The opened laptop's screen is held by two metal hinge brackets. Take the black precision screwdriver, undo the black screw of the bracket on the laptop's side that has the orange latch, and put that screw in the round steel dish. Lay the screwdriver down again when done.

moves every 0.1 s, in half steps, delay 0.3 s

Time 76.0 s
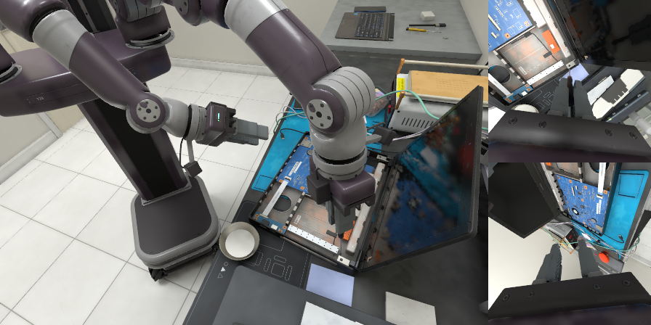C547 R497586352585549520448573543031e401512362 L530600307514598483512481402011e478519366

L498508498504522496500
L498508500
hold
L498496502
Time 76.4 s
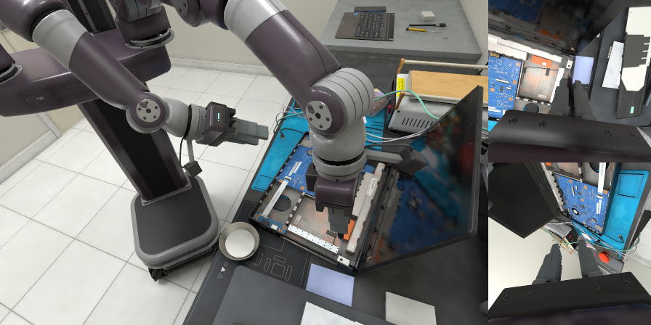C547 R497586352585549520448573543031e401512362 L530601307514598484455492411011e478521366

hold
L498498500
L498504500
L500508500
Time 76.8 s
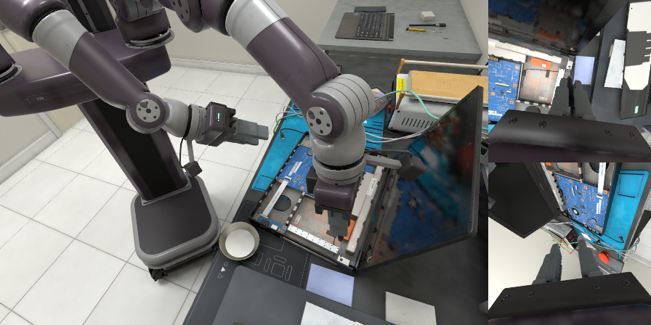C547 R497586352585549520448573543031e401512362 L530602307515598484455492411011e478521366

L500510500
L498508500
L496506502
L496506502498494500500
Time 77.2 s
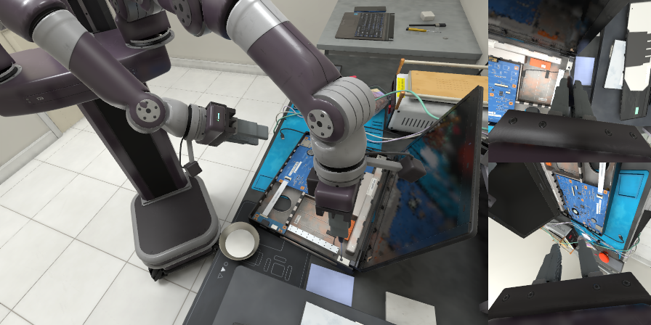C547 R497586352585549520448573543031e401512362 L530604306515598484455492411011e479525365

L496506504493456509500
L496506504487414515500
L496506504485394519500
L496506504485392521500
